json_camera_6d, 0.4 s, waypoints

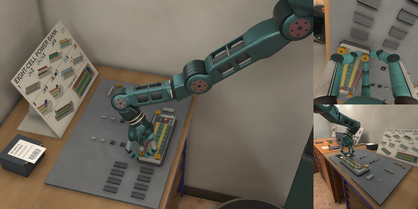R -56 173 1582, -1 73 68, -89 -31 32, 25, tips 0 -21 152, 18 11 152, -18 10 152. Base. Camera 1267, 0 -73 -68
{"arm": {"position": [-0.056, 0.173, 1.582], "rotation": [-0.450, 0.608, -0.654, -0.893, -0.312, 0.325], "gripper": 0.025, "thumb": [0.000, -0.021, 0.152], "index": [0.018, 0.011, 0.152], "middle": [-0.018, 0.010, 0.152]}, "base": [0.000, 0.000, 0.000]}

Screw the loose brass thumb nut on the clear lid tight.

{"arm": {"position": [-0.055, 0.173, 1.581], "rotation": [0.419, 0.619, -0.664, -0.908, 0.288, -0.304], "gripper": 0.027, "thumb": [0.000, -0.022, 0.152], "index": [0.018, 0.010, 0.152], "middle": [-0.018, 0.011, 0.153]}, "base": [0.000, 0.000, 0.000]}
